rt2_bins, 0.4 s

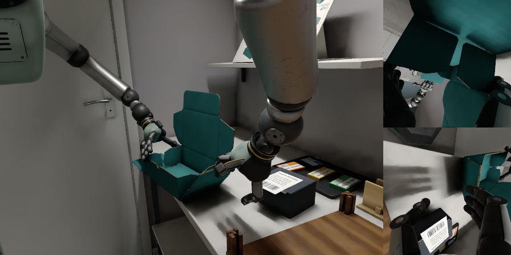R 480 -225 882, 6 61 -79, -5 79 61, 70, tips 0 -44 145, 23 43 147, 0 43 147, -23 42 147. L 467 150 848, 10 -81 -58, 93 29 -24, 126, tips 0 96 132, 23 -93 134, 0 -94 134, -23 -93 134. Base. Camera 113 -671 1186, 47 84 -26, 86 -50 -6

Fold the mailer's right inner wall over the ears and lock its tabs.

0 127 137 120 152 130 130 133 128 132 128 128 124 128 128 124 128 128 124 128 128 128 128 128 128 128 0 128 128 128 128 128 128 128 128 128 128 128 128 128 128 128
